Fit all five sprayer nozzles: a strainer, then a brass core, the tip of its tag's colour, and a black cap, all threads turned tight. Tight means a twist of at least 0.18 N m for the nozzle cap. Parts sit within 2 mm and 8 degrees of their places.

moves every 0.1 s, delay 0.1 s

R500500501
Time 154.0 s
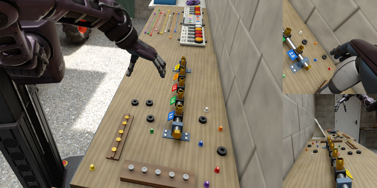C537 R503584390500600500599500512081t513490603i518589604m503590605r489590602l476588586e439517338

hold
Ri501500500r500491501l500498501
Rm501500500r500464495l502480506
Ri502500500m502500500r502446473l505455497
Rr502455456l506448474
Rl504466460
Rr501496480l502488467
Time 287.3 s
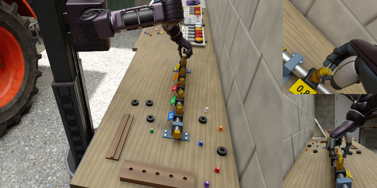C537 R561633516500600500599500486020t513523605i520556605m505555605r492535551l482534545e529558459

Rr500499503l500500501
Rl500500501
Rt500501500m500499500l500500501
Rr500500501l500500501
Rr500501501l501499503
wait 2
Rl500500501
R498500500
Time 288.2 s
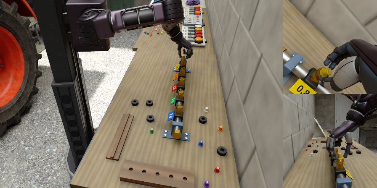C537 R560633516500600500599500486022t512522605i520557605m505557605r492534555l482533550e529558459

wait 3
R498498500
R498497499t500506500i500496500m500495500
hold
Ri500496500m500495500
Rt500505500i500495500m500495500
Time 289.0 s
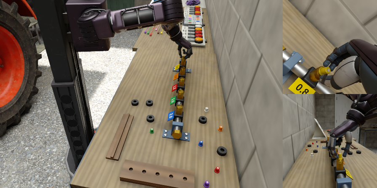C537 R560632515500600500599500486014t512527605i520553605m505553605r492534555l482533550e529557458

Rt500505500m500495500
Rt500505500i500495500m500495500
Rt500501500i500499500m500494500
Rt501505498i499498499m500498499
Rt501508497i499497499m500498498r500500498l500500498
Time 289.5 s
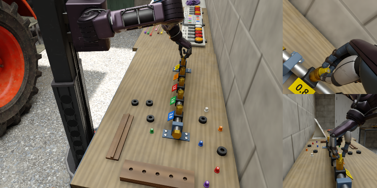C537 R560632515500600500599500486007t512529605i520550606m506547606r492534555l482533550e529557458

R499497501t501507497
R499494501t500505498i500498499r500500497
Rt500504499i500497499l500500498
Rr500500498
R499499500l500501499
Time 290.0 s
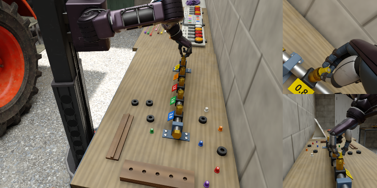C537 R560631515500600500599500486007t513530604i520550605m506548605r492534552l482533547e528556458

hold
hold
R499500501t500506498r499501499l500500499
R498501502
R498503502i499497499
R499504501
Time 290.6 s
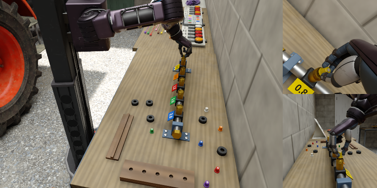C537 R560631515500600500599500486006t512531604i520550605m506548605r491535551l482534546e528556458

R499504501
R499503501t501504499i499498499
R499502501t500501500i500499500m500499500
Rt500499500i500501500m500501500
Rt500497500i500503500m500503500
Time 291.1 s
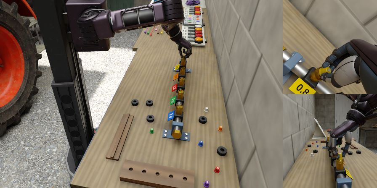C537 R560632516500600500599500486007t512530604i520550605m506549605r491535551l482534546e529558458

Rt500495500i500505500m500505500
Rt500492500i500507500m500509500r500500502l500500501
Rt500494500i500504500m500506500r500499503
hold
Rr500499503l500500501
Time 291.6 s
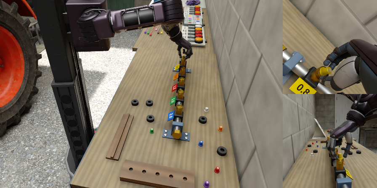C537 R560633516500600500599500486021t512523604i520557605m506557605r491535552l481534546e529558459

Rr500500502
Rl501500501
Rr500500501l501500501
Rl500500501
Rl500500501
Rl500500501
hold
R499499500
R499498500l500500501
Rt501505500i500495500m500495500l501499501
R499498500
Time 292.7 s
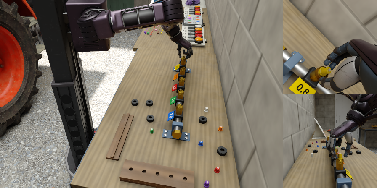C537 R560633516500600500599500486023t512522604i520557605m506557605r491534555l482534549e529558458

Ri500495500m500494500
Rt500504500i500494500m500494500
Rt500504500i500495500m500494500
Rt500504500i500494500m500494500
Rt500501500i500498500m500498500
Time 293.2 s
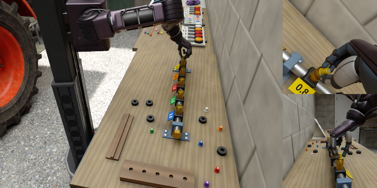C537 R560632515500600500599500486009t513528604i520549606m506549606r491534555l482533550e529557458

Rt500504498i499497498m499497498r500500499
Rt500506498i499497498r500500497l500500498
Rt501508498i499496499m499496498
R499498501
R499495501i499495499r500500498l500500498e499495501
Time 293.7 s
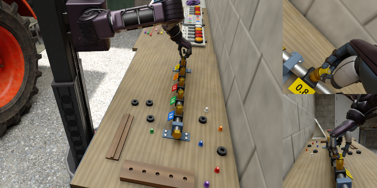C537 R560632515500600500599500486006t513529604i520548605m505547605r491534553l482533548e529557458

R499494501r500500498e499494501
Re499496501
Rt500506498r500501498l500501498
hold
hold
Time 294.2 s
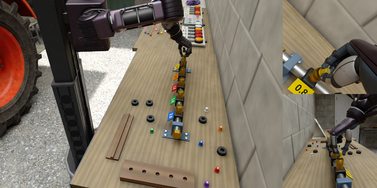C537 R560631515500600500599500486006t513529604i520548606m505547605r492534551l482533546e528556458

R500500501
R500501501
R500503502
R499504501
R499504501
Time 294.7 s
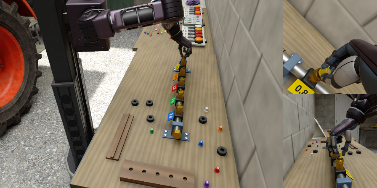C537 R560631516500600500599500486006t512529604i520547606m505547605r492534550l482534545e528556459

R499503501t501505499i499497499m500498499
R499502501t500502500i500499500m500499500
Rt500499500i500501500m500501500
Rt500497500i500503500m500503500
Rt500495500i500505500m500505500
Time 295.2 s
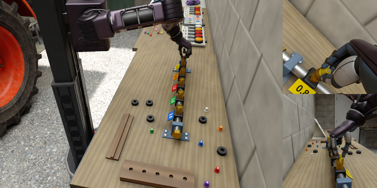C537 R561632516500600500599500486007t512528605i520548606m505547606r492534550l482534545e529557459

Rt501492500i500511500m500510500r500500502l500500501
Rt501495500i500508500r500500504l500500502
Rt501498500i500504500m500505500l500500503
Rr500500503
hold
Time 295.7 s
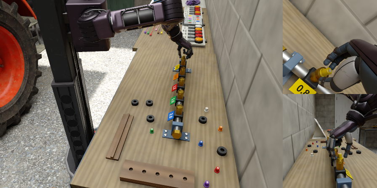C537 R560633516500600500599500486024t513521605i520558606m505557605r492534553l482534547e529557459

Rr500500501l500500501
Rr500500501
Rl500500501
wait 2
R499489500500503500500t500499500i500501500m500501500l501499501
R499480497500507500500
R502480487500510500500e497484495
R505488474500512500500t500499500e495479490
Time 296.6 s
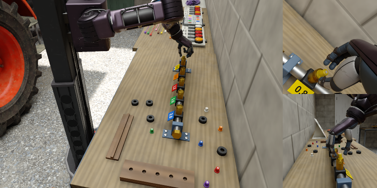C537 R561629515500600500598500482024t513521605i520558606m505558605r492534555l482533550e528555459

R509496460500513500500e496484480
R511501450500514500500e497493470
R512506445499514500500e498500465
R512508444499514500500e497503464
R512509445499513500500e496506465
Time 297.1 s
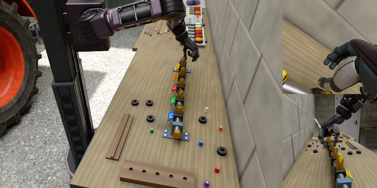C537 R565627495500600500592500461025t513521605i520558606m505558605r492534555l482533550e526550447

R512510445500514500500e494505466
R512511445500514500500
R512510446500513500500
R512512446499513500500
R512512446499513499500
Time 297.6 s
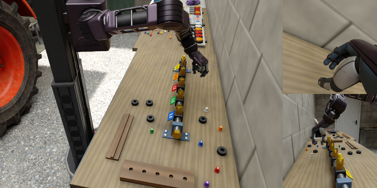C537 R571633467499600501580501441025t513521605i520558606m505558605r492534555l482533550e523553431

R511512447499514499500
R512512446499514500500
R512512446500514500500
R512513446500513500500
R512513447499513499500e492520482
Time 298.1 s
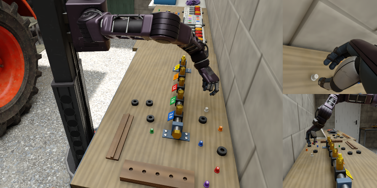C537 R577639440499600500564501423025t513521605i520558606m505558605r492534555l482533550e519560418

R511513448499513499500e493524484
R510513449500514500500e496521490
R510512452500513500500
R509509464499511499500
R506506475499509499500
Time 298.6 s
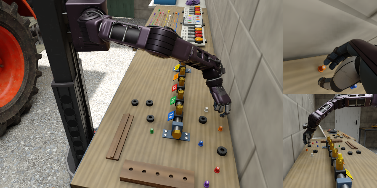C537 R582646413499600501545501411025t513521605i520558606m505558605r492534555l482533550e516569412

R502502487e499512499
hold
hold
R499499501
hold
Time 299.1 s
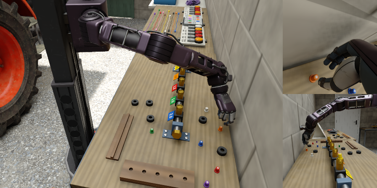C537 R584648406500600500538500407025t513521605i520558606m505558605r492534555l482533550e516574412

R498504501t500503499i500496499m500498499
R497512501500501500500t500507499i499494499m500497499r500500498l500500498
R497519500t500503500i500497500m500499500r500499500l501500500
R498522501t500505499i500497499m500498499r500500499l500500499
R498519501t500498500i500502500m500501500r500500501l500500501
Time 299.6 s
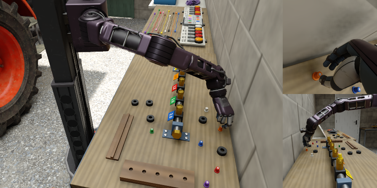C537 R584653406500600500537500407018t513525604i520554605m505556605r492534555l482533549e516576412

R499513501m500499500
R499507500
R499504501t500499501
R499502501
hold
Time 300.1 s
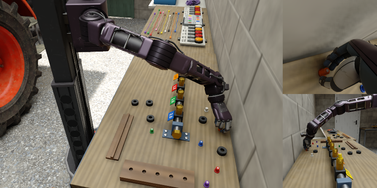C537 R583659406500600500537500407020t512523604i520555605m505555605r492534555l482533550e517580414

hold
Rt500506500i500495500m500496500
hold
Rt500506500i500495500m500496500
Rt500505500i500495500m500496500
Rt500505500i500495500m500496501
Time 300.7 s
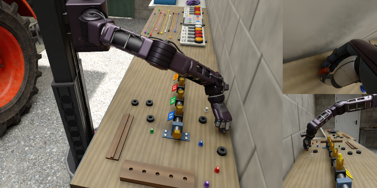C537 R583659406500600500537500407010t513528605i520551605m505552605r492534555l482533550e517581414

Rt500501500i500500499m500496501
Ri500501499m500495500
Rm500494499
Rt501508498i499495500m500498499
Rr500500498l500500498
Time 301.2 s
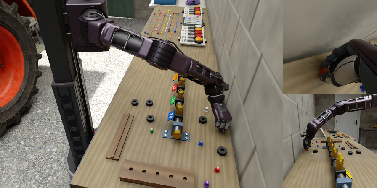C537 R583659406500600500537500407007t512529605i520551605m505546606r492534555l482533550e517581414

Rm500499499
Rm500498498r500500497
Ri499496498l500501498
Rr500501498
hold
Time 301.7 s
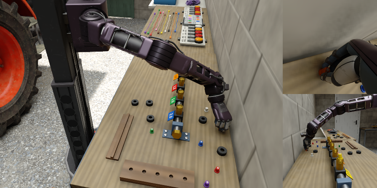C537 R583659406500600500537500407005t512530605i520549606m505546605r492534553l482533548e517581414

hold
R497491506500496500500
R495483512500492500500
R490478524500488500500e494480488
R486478536500485500500t501507498i499495499r500500499e494477490
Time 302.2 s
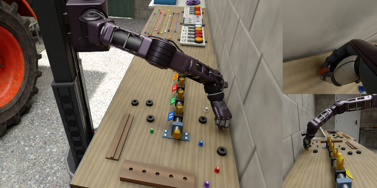C537 R583656408500600500542500409005t512530605i520550606m505546605r492535551l482534546e516578412

R483477545500483500500l501500499
R482477549500483500500t501508498
R482478549500484500500i499494498r500500499
R482479550500484500500e502485504
R482479551500484500500e503484506
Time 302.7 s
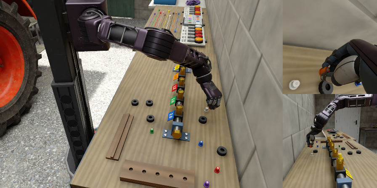C537 R576645429500600500565499424005t512531605i520550606m505547605r492535550l482534546e514569409

R481479551500484501500e504484508
R481479551501483501500e506487511
R481480551500483501500e507488513
R481480551500484500500e509481520
R481481551500484500500e509476523
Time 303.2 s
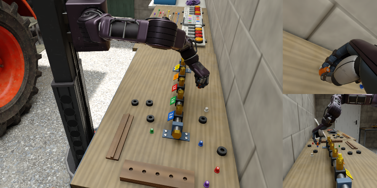C537 R567635454500600500583500445005t512531605i520549606m505547605r492535550l482534545e517562414

R481481551501484500500e509479526
R481482551500483501500e508479528
R482483548500483501500e507479531
R484485545500484500500e505480527
R486490536501486500500
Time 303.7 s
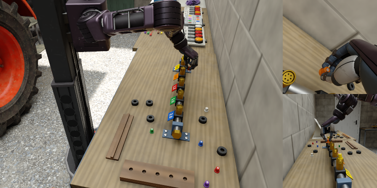C537 R559626479500600499596500471005t512531605i520549606m505547605r492535550l482534545e521551428

R490495526501489500500
R494498514500494500500
hold
R499500502
hold
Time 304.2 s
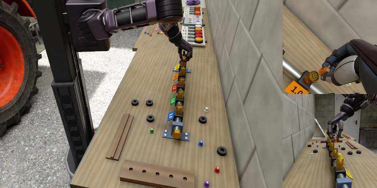C537 R555624490500600500599500486005t512531605i520549606m505547605r492535550l482534545e523548434

hold
R499512501t503508498m500499500
R499523501
R499523500
R500513500
R499506501
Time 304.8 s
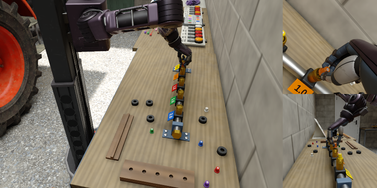C537 R555631490500600500599500485005t513531605i520550606m505547605r492535550l482534545e524553435

R499505501t501506498i499495498
Rt500502500i500498500m500499500
Rt500499500i500501500m500501500
R499500501t501497500i500504500m500504500
Rt501495500i500506500m500506500
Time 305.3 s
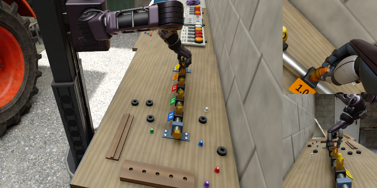C537 R555633490500600500599500485006t512530606i520550606m505547605r492535550l482534545e525554435

Rt501490499i500510499m500511500r500500502l500500501
Rt500493499i500505499m500507500r500500503l500500502
Ri500501499l500500503
Rt499500500
Rr500500502
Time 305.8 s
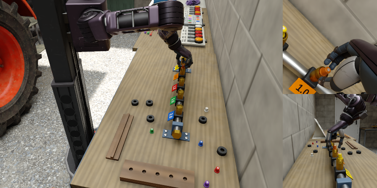C537 R555633490500600500599500485024t513521604i520558605m505557605r492535553l482534548e525554435

Rt500501500l500500501
hold
Rr500500501
Rr500499501l500499501
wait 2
R499490500500501500500t500498500i500501500m500501500e497489498
R499481497500502500500
R500480486500503500500
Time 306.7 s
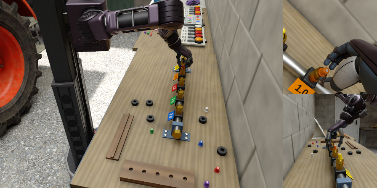C537 R555630489500600500599500485023t513521605i520557605m505557605r492534555l482533550e525553435

R502487473500504500500
R504495459500505500500
R504500450500505500500e482501460
R504504446500505500500e478502457
R505505445500505500500e475507456
